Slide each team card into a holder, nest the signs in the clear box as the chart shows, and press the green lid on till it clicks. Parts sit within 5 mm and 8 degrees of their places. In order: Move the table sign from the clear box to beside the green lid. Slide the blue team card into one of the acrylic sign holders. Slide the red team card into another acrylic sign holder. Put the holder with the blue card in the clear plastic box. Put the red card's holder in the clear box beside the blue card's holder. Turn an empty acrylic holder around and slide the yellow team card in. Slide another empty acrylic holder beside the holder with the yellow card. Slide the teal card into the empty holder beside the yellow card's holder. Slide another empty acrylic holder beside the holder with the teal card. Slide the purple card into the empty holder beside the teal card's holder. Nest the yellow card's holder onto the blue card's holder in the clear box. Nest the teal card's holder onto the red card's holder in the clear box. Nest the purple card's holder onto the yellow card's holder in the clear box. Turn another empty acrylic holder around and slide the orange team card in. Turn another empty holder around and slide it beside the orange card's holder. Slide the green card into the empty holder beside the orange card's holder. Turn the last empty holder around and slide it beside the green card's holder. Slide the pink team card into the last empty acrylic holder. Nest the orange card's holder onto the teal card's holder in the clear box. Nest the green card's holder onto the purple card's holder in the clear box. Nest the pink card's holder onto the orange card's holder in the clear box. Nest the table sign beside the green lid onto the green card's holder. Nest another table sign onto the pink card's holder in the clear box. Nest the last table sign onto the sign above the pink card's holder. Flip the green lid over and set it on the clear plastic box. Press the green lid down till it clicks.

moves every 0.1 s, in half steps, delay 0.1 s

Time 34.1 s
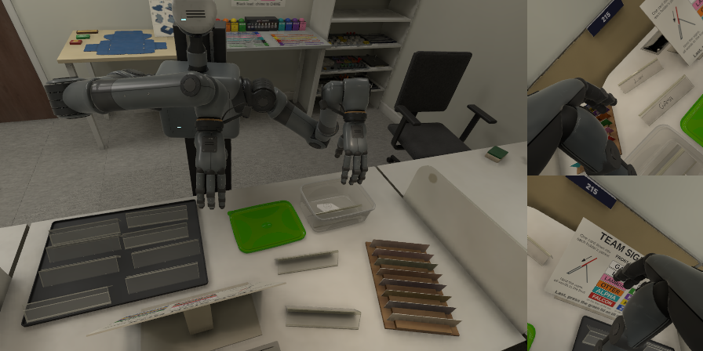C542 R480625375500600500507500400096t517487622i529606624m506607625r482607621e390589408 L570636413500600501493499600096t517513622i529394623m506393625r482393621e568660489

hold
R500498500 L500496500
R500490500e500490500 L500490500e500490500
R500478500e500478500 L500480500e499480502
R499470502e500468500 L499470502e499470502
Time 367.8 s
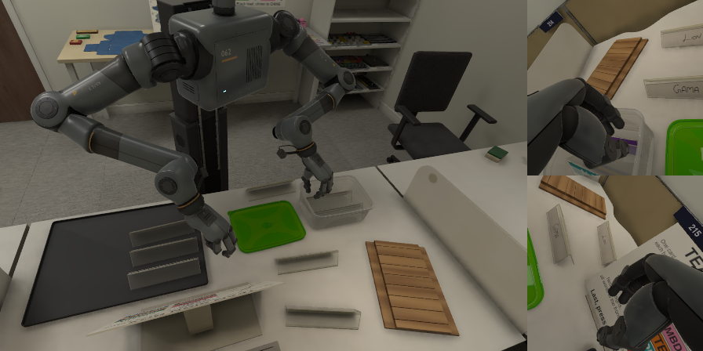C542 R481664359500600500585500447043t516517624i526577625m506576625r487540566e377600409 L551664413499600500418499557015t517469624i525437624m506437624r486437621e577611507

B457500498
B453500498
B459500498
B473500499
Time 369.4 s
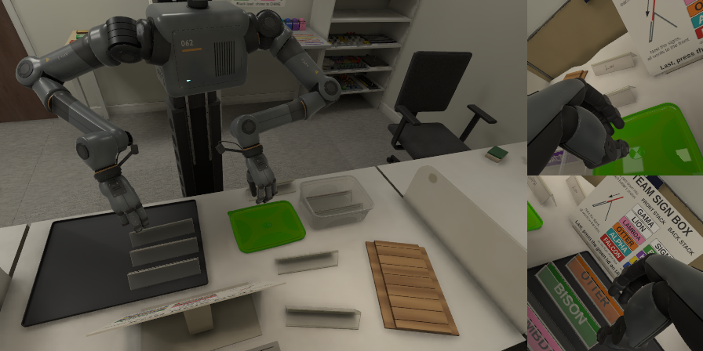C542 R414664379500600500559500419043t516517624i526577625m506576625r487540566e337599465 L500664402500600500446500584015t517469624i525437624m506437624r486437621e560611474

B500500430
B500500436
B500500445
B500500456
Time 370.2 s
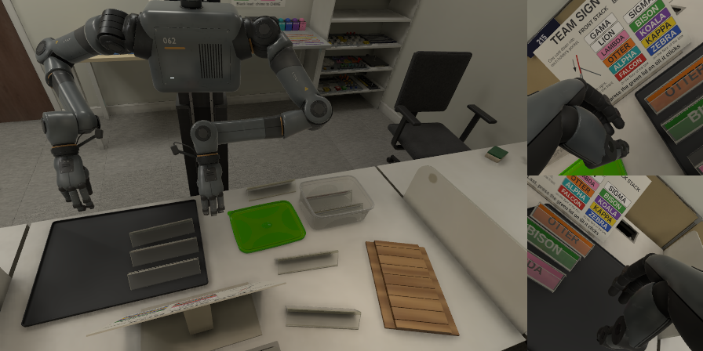C542 R379664394500600500533500406043t516517624i526577625m506576625r487540566e331600495 L468664392500600500473500596015t517469624i525437624m506437624r486437621e548611446

R503500499
hold
hold
hold
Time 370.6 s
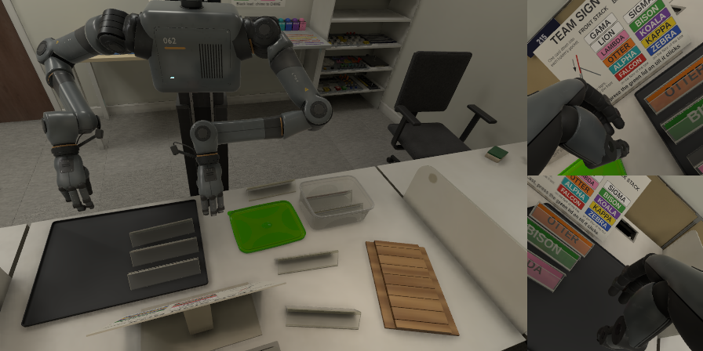C542 R380664394500600500533500406043t516517624i526577625m506576625r487540566e331600495 L469664392500600500472500596015t517469624i525437624m506437624r486437621e549611446

R523508475504500500500
R546516450508500497500
R558520431510502496500
R566524423513502495500
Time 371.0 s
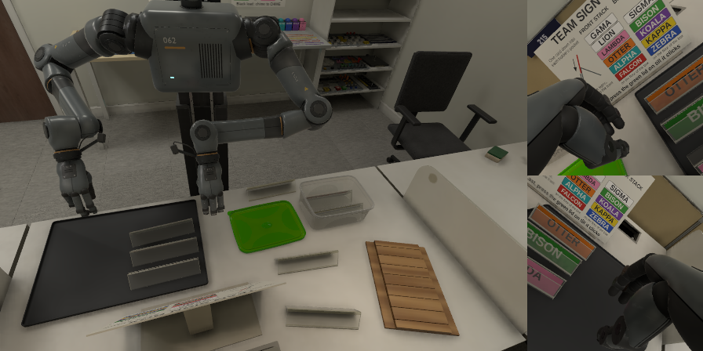C542 R386666387502600504533503406043t516517624i526577625m506576625r487540566e332607481 L469664392500600500472500596015t517469624i525437624m506437624r486437621e549611446

R569524420513502495500
R570524423511502494500
R570522423511502494500
R570524423510502496500
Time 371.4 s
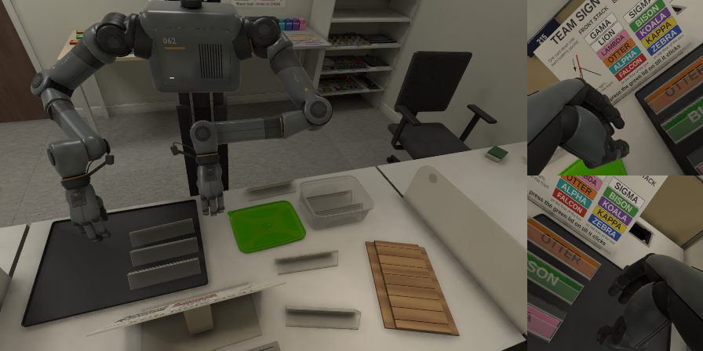C542 R401672370506599514531512406043t516517624i526577625m506576625r487540566e342618458 L469664392500600500472500596015t517469624i525437624m506437624r486437621e549611446

R570524423510502496500
R567524426510502496500
R556528437509500495500
R540532454506500496500
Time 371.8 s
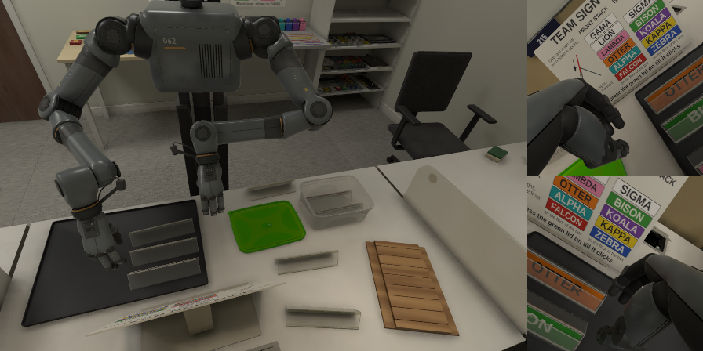C542 R415677354509597523530519407043t516517624i526577625m506576625r487540566e357622440 L469664392500600500472500596015t517469624i525437624m506437624r486437621e549611446

R520522478
hold
R499500502
hold
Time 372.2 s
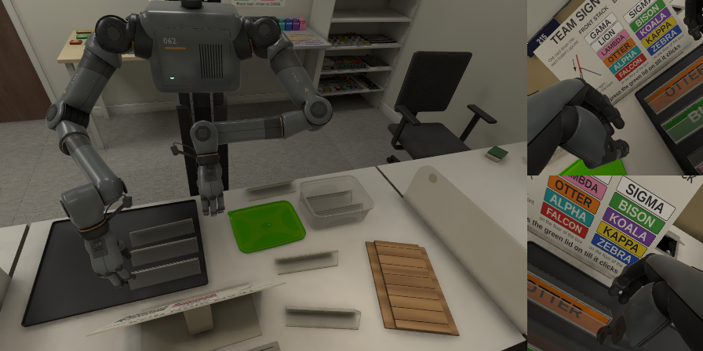C542 R420681350510596525531521407043t516517624i526577625m506576625r487540566e360623437 L469664392500600500472500596015t517469624i525437624m506437624r486437621e549611446

R500504500502500501500 L500502496t500502500i500498500m500498500r500497500
R504516495508500501500 L495510476t500508500i501492500m500492500r499492500
R508530490513500501500 L487520452502498501500t500512500i501488500m500488500r499490500
R510540491511500500500 L482530432m500491500r499491500
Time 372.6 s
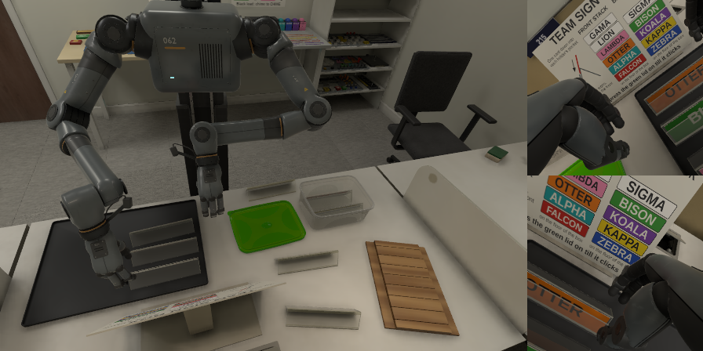C542 R420683349510595528530524408043t516517624i526577625m506576625r487540566e363623434 L468665389500600500471500596025t517474624i525432624m506432624r486432621e546612444

R508544497506500500500 L478534422
R508542501 L477534419500498500500e452498465
R509536504 L479534420499498502500e449496466
R506520502 L481536421499498502500e447500472
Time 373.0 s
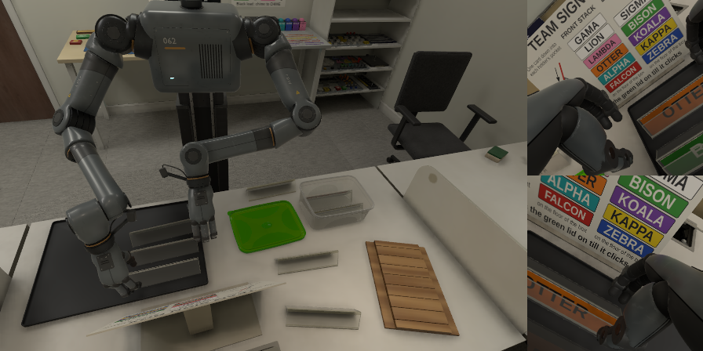C542 R422692349510594533530528409043t516517624i526577625m506576625r487540566e368625433 L463673372500600502470498595040t517481624i526425624m506425624r485425621e535612437

L483540426e443502475
L487546447499498502500
L491548468
L496532488500500500500
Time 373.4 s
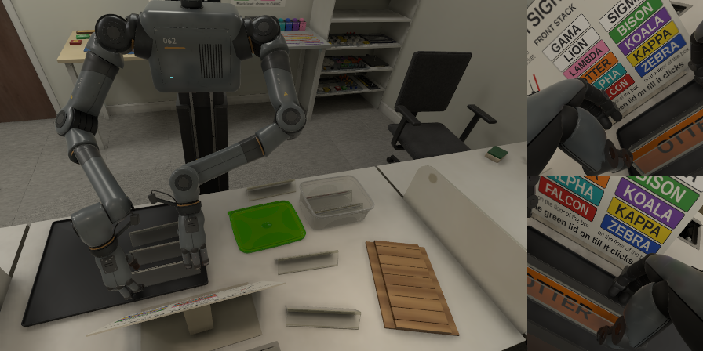C542 R422694349510594532530528409043t516517624i526577625m506576625r487540566e368625433 L460682358499600503469497595040t517481624i526425624m506425624r485425621e524613434

hold
L502500501
hold
Lt500507500i500502501m500503501r500504500
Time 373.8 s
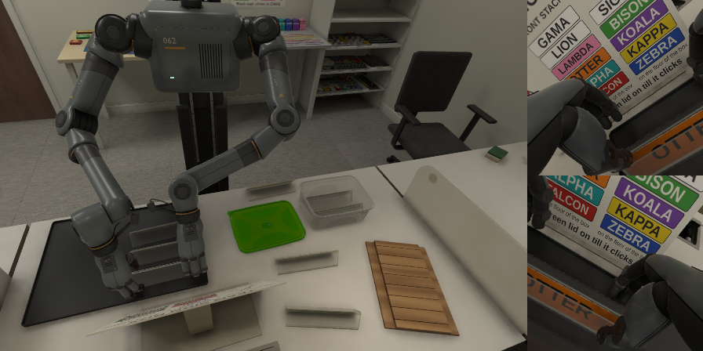C542 R422694349510594532530528409043t516517624i526577625m506576625r487540566e368625433 L460685357499600503469497595040t517481624i526425624m506425624r485425621e524614434

Lt502510501r500502501
Lt503510501i500502501r500502501
Lt502509501i500502501m500503501r500503501
Lt501508500i500503500r500504500
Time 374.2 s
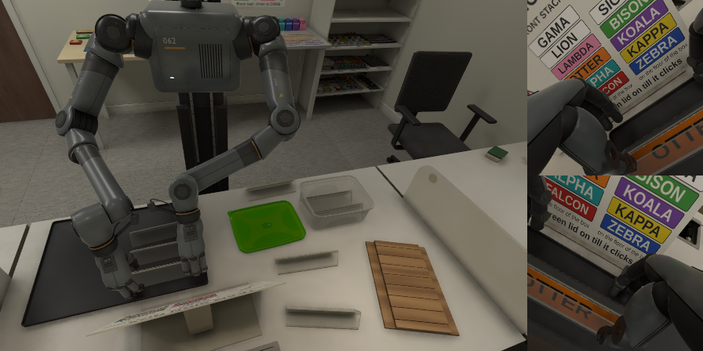C542 R422694349510594532530528409043t516517624i526577625m506576625r487540566e368625433 L460685357499600503469497595048t519492625i526427626m506428625r485427622e524614434

Lt500508500i500504500m500503500r500504500
Lt499509499i500505499m500504499r500504499
Lt499509498m500504499r500504499
Lt499509498i500504500m500504500r500504499
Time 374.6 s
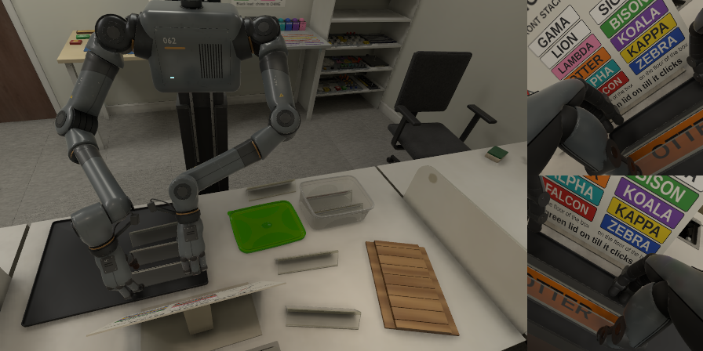C542 R422694349510594532530528409043t516517624i526577625m506576625r487540566e368625433 L460685357499600503469497595054t519503624i525432625m506432625r486433622e524614434

Lt499507498i500503500m500504499r500503500
Lt499505499i500504500m500504499r500503500
Lt500505498i500504499r500503500
Lt500504499r500502500
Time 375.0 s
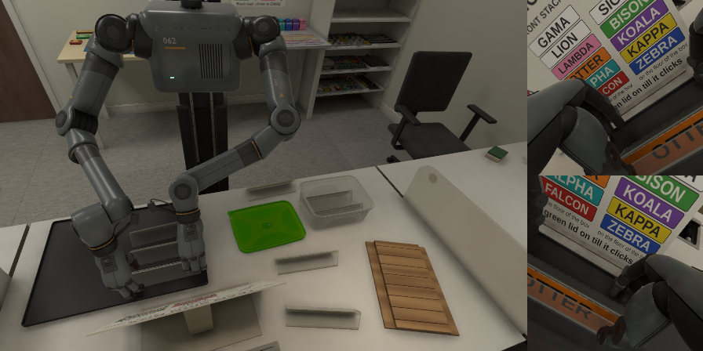C542 R422694349510594532530528409043t516517624i526577625m506576625r487540566e368625433 L460685357499600503469497595058t517511622i525436625m506437625r486437621e524614434

Rt500504500i500496500m500497500 Lt500503499
Rt500506500i499494500m500495500 Lt500501500
Rt500506500i499494500m500495500 Lt500501500
Rt500505500i499494500m500495500
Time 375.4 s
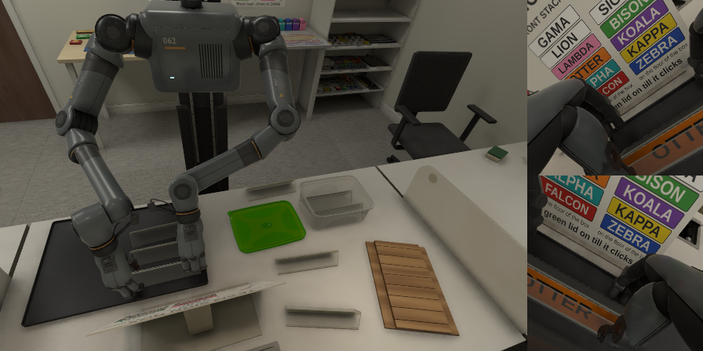C542 R422694349510594532530528409035t516521624i526572625m506572625r487540566e368625433 L460685357499600503469497595060t517515621i525438624m506438624r486438621e524614434

Rt500505500i499494500m500495500
Rt501500500i499494500m500499500
Ri499494499m500500499
Ri499494499
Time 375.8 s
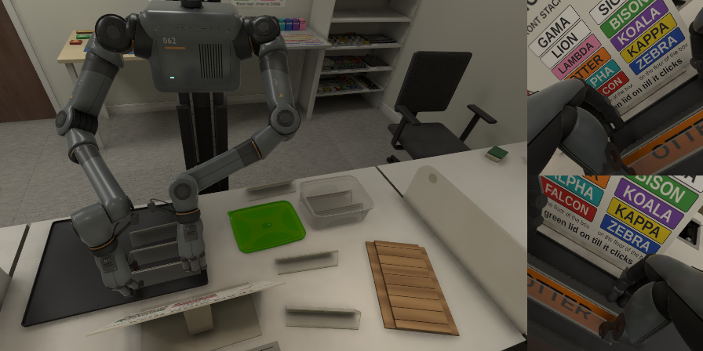C542 R422694349510594532530528409029t517523624i525565625m506570625r487540566e368625433 L460685357499600503469497595061t517515621i525438624m506438624r486438621e524614434

Rt500503499i500499499m500499499
Rt500509498i500498499m500497499r500500499
R500500500502500501500t500510498m500496499r500500498
R502500496507500503500i500497500r500500497
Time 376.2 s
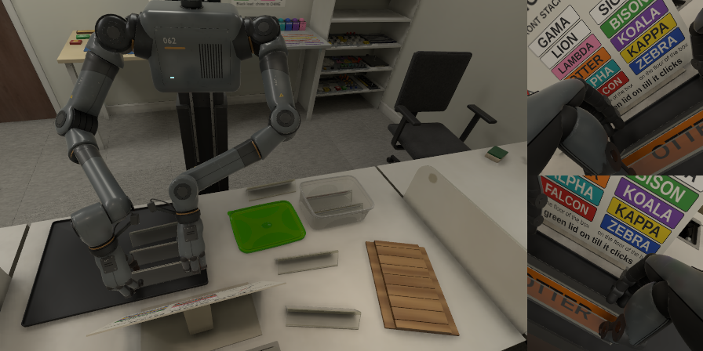C542 R422694349510594533530528409026t517524623i525563624m506570624r487540565e368625433 L460685357499600503469497595061t517515621i525438624m506438624r486438621e524614434

R502500494515500506500t501507499r500500497
R503500493517500507500
R505500493517500505500i500497499r500501498
R503500493519500506500
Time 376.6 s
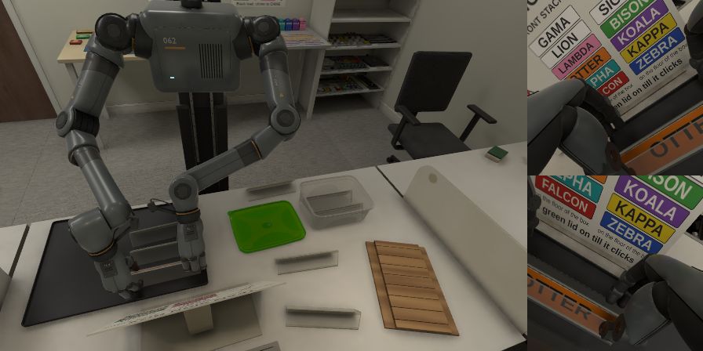C542 R423693348506590543529540413026t517523624i525562625m506569624r487540562e373622427 L460685357499600503469497595061t517515621i525438624m506438624r486438621e524614434

R503500493519500506500 L496502498
R503500493519500508500 L479508494
R503500493519500508500 L460516488
R503502493517500507500 L448520483500502500500
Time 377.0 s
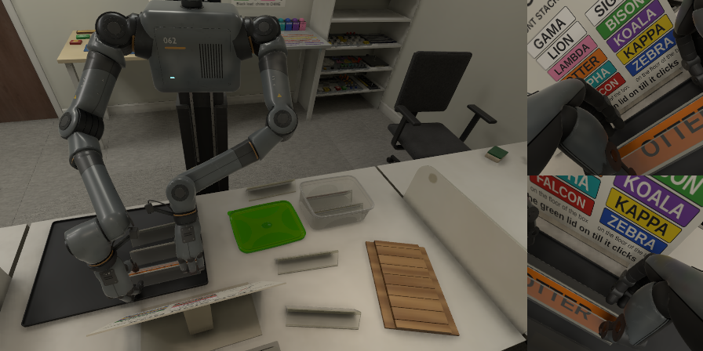C542 R423693347502583555526553419026t517523624i525562624m506569624r487541561e381618419 L455686356499600503469497595061t517515621i525438624m506438624r486438621e518615433

R502502494515500506500 L448520483
R502500496509500504500 L450518484
L454518486499502502500
L471512491
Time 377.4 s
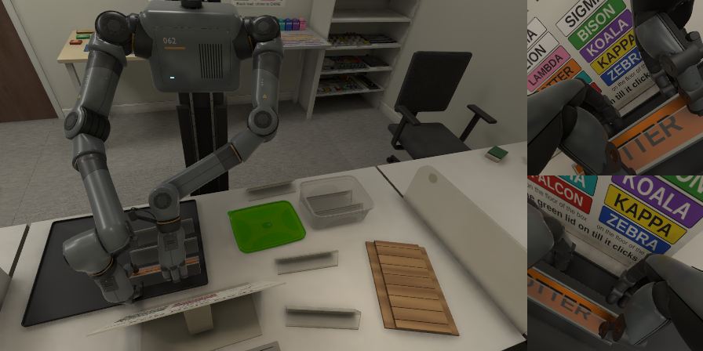C542 R423693346500579561525559424026t517523624i525562624m506568624r487541561e387615416 L444691353499600503470497595061t517515621i525438624m506438624r486438621e504615432

hold
R500500500500500500500
hold
L500500500498500499500
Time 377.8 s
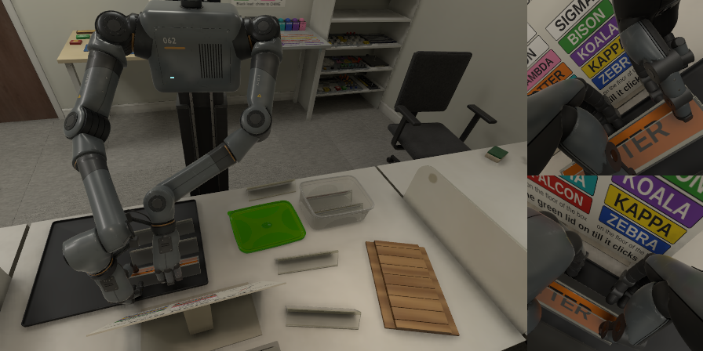C542 R423693346500579561525559424026t517523624i525562624m506568624r487541561e387615416 L443691352499600503470497595061t517515621i525438624m506438624r486438621e503615432

L498506499494500498500
L497510501493502497500
L497514501491502496500e497502501
L500516500491502496500e495502502
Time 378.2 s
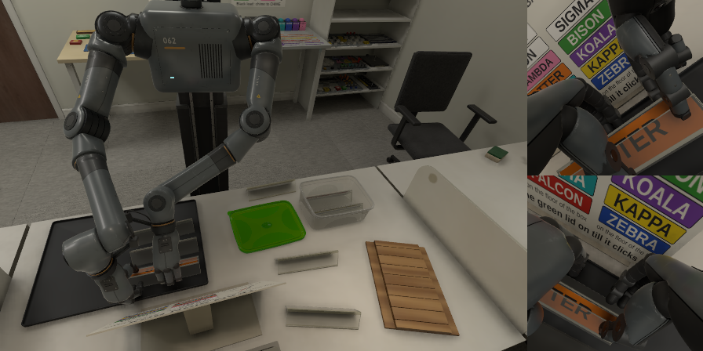C542 R423693346500579561525559423025t517524624i525562624m506568624r487541561e387616416 L443693352501600498471503596061t517515621i525438624m506438624r486438621e502616433

R500502500 L501516498492502499500
L498516499
L500512500498500499500
hold
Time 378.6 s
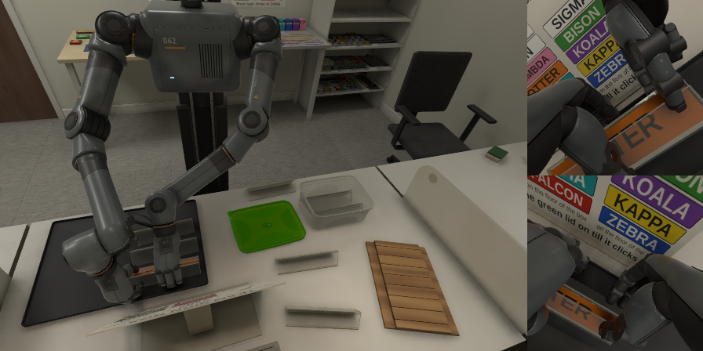C542 R423693346500579561525559423025t517523624i525562624m506568624r487541561e387615416 L443696352502600494472507596061t517515621i525438624m506438624r486438621e501617434

hold
L500500500
Lt498494501i500503500m500503500r500503500
Li500505498m500505497r500505498
Lt499494501i500505498m500505497r500505498
Lt500493501i500505498m500505497r500505498
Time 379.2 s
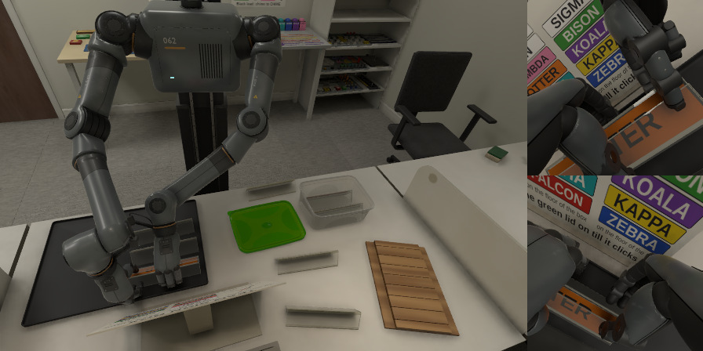C542 R423693346500579561525559423025t517523624i525562624m506568624r487541561e387615416 L443696352502600493472507596051t516510622i525442623m506442623r486442620e501617434

Lt501492501i500505498m500505497r500505498
Lt501489502i500505498m500505498r500505498
Lt501486502i500505498m500505497r500505498
hold
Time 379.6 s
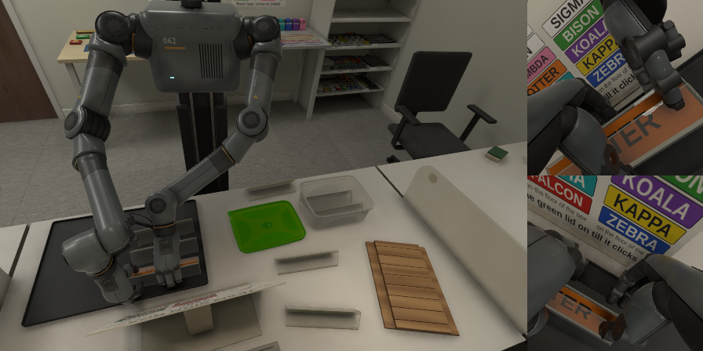C542 R423693346500579561525559423025t517524624i525562624m506568624r487541561e387615416 L443696352502600493472507596045t516506623i524445622m506445621r487445619e501617434

hold
Lt500490501
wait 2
Rt500504499i500499500m500499500
R499500502t500499500i500499500m500499500
R499498502i500501500m500501500
R498494499t500498500i500502500m500502500
R484474496t500498500i500502500m500503500
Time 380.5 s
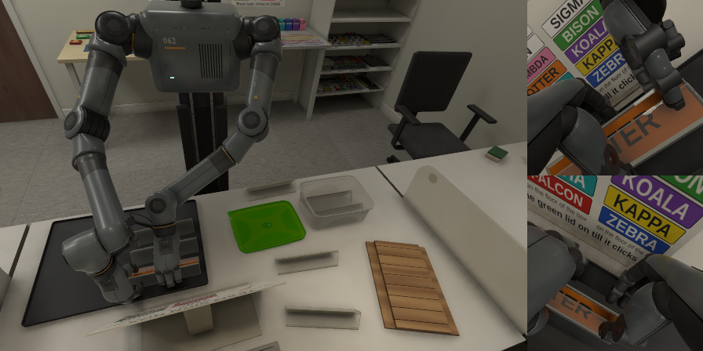C542 R423692346500579561525559423028t517522624i525565625m506569624r487541561e386615416 L443696352502600493472507596044t516505623i524444622m506445621r487445619e501617434

R467454491t500497500i500502500m500503500
R445448493496500498500t500496500i501510500m500505500r500500502
R436456504491500496500t500497500m500503500r500499504 L499496502
R460474534481500494500t500499500i501506500r500499504e417534565 L503472503
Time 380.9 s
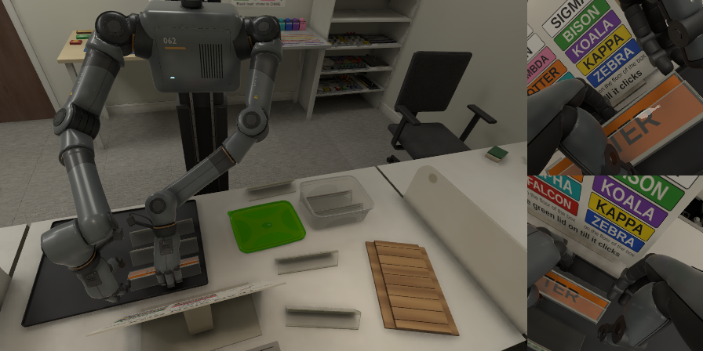C542 R413682345501581558525556421039t517519624i526573625m506574624r487541563e375615419 L443696352502600494472507596044t517505623i524444623m506444621r487445619e501617434

R491488563471500491500e419554599 L510446508
R508494581465502490500r500500502 L536438523
R513496585463502489500m500500501r500500501 L564440539
R516500578470502490500 L578446547502500501500e611488513
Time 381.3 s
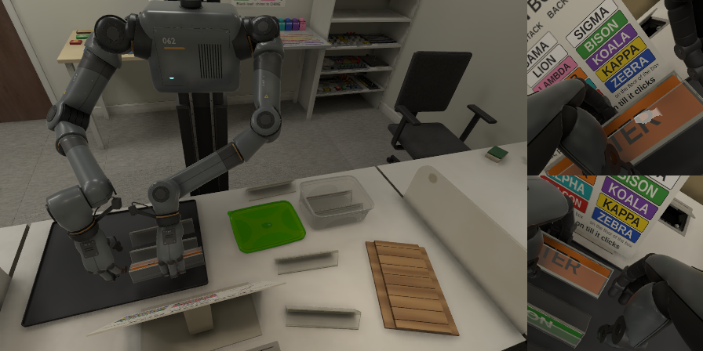C542 R413681359506593536528533410040t517519624i526575625m506574624r487540566e358625442 L450684356502600493472507596044t517505623i524444623m506444621r487446619e517615433

R513500564475500492500 L580448548e605482517
R508502538485500494500 L581454550e601482528
L583458551503500499500e594480534
R502500501 L585466552e591478541
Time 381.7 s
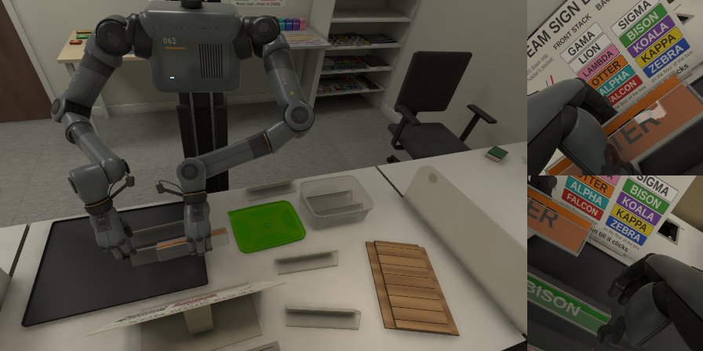C542 R415681368510596525529521407040t517519624i526575625m506574625r487540566e353627454 L468673367501600493472507596044t517505623i524444623m506444621r487446619e539611439

R502500501500500500500 L590476554504500500500e587478551
L591486557e584476560
L591494559e578472564
L592500559503498499500e573466569
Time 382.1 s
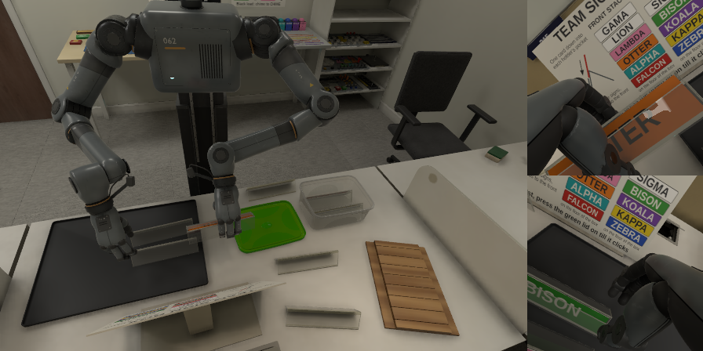C542 R415681368510596525529521407040t517519624i526575625m506574625r487540566e353627454 L487670378501600495472505596044t517505623i524444623m506444621r487446619e557606451

L593502558e568460571
L592500555
L589500556502500501500
L591500557
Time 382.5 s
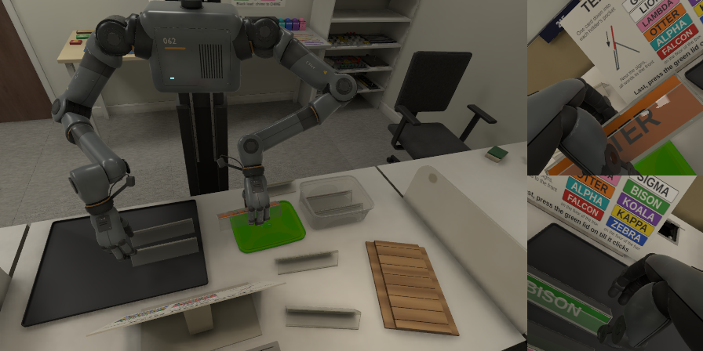C542 R415681368510596525529521407040t517519624i526575625m506574625r487540566e353627454 L507670391501600496471504596044t517505623i524444623m506444621r487446619e571596468

R500500500 L591500557503500499500
L589500556e532426569
L589500556502500501500
L591500557504500502500
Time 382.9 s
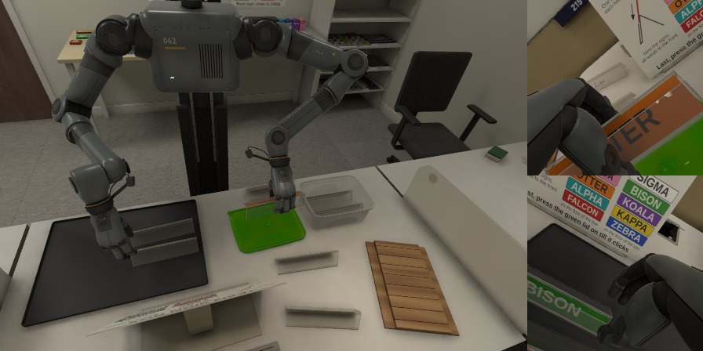C542 R415681368510596525529521407040t517519624i526575625m506574625r487540566e353627454 L527670403501600497471503596044t517505623i524444623m506444621r487446619e578581484

L592498555
L592498555
L591500557
L591500557502498501500
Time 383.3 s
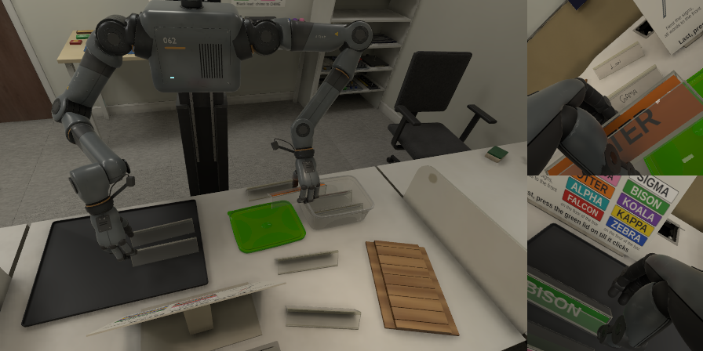C542 R415681368510596525529521407040t517519624i526575625m506574625r487540566e353627454 L547670415501600498471502596044t517505623i524444623m506444621r487446619e579564496

L590498554
L592498555502500501500
L589500556504500500500
L583500551
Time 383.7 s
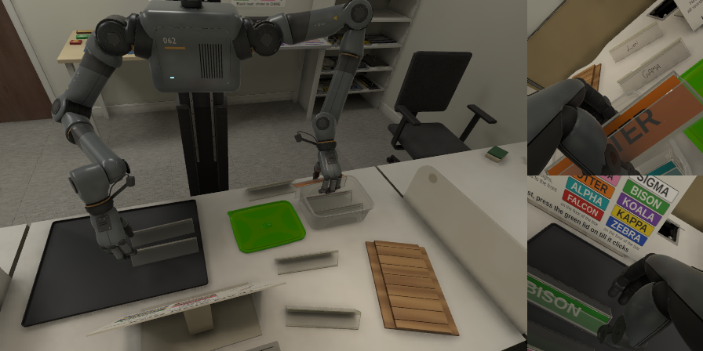C542 R415681368510596525529521407040t517519624i526575625m506574625r487540566e353627454 L566670426500600499470501595044t517505623i524444623m506444621r487446619e575552502

L571498544
L544500529502498501500
hold
hold
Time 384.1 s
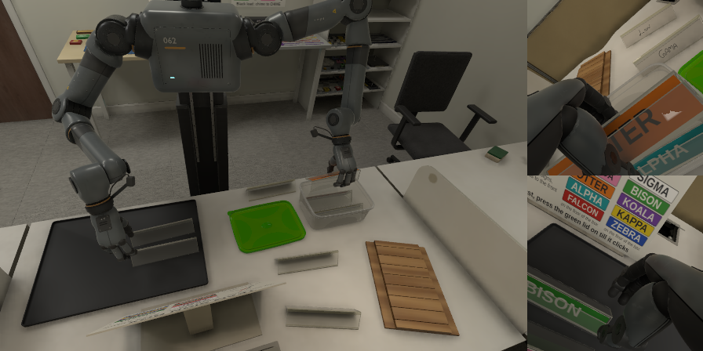C542 R415681368510596525529521407040t517519624i526575625m506574625r487540566e353627454 L576670433500600500470500595044t517505623i524444623m506444621r487446619e574548503

R498500499
hold
hold
hold
hold
